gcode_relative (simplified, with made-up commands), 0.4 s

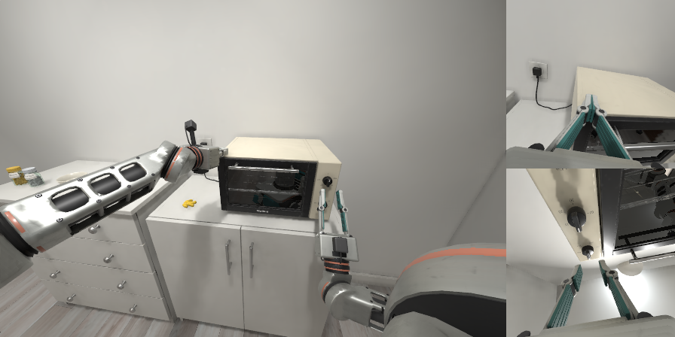R 432 -529 972, 52 -53 67, 71 70 0, 39. L 764 -333 1075, 56 -81 -20, -82 -57 0, 0. Camera 217 -55 1268, 73 -55 -40, -60 -80 0

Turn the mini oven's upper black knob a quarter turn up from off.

T1 G91 G1 X13.0 Y-14.6 Z9.4 A0.0 B-0.1 C0.5 S39.2
T2 G91 G1 X0.0 Y0.1 Z0.0
